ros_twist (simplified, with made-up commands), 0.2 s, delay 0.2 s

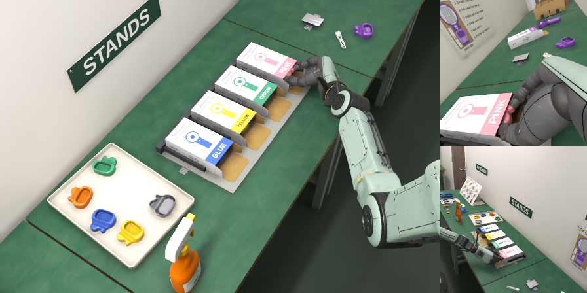R 595 -475 37, 85 5 -52, 7 -100 2, 18, tips 20 29 149, 20 79 150, 9 54 75, -13 52 68. Base. Camera 147 403 1008, 38 -46 -80, -80 -60 -3

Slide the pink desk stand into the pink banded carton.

twist: {linear: {x: 0.002, y: -0.001, z: -0.001}, angular: {x: 0.00, y: 0.00, z: 0.00}}
gripper: {position: 0.002}
thumb: {thumb_x: 0.000, thumb_y: 0.000, thumb_z: 0.000}
index: {index_x: 0.000, index_y: 0.000, index_z: 0.000}
middle: {middle_x: 0.000, middle_y: 0.000, middle_z: 0.000}
ring: {ring_x: 0.000, ring_y: 0.000, ring_z: 0.000}
cmd_vel: {linear: {x: 0.000, y: 0.000}, angular: {z: 0.00}}
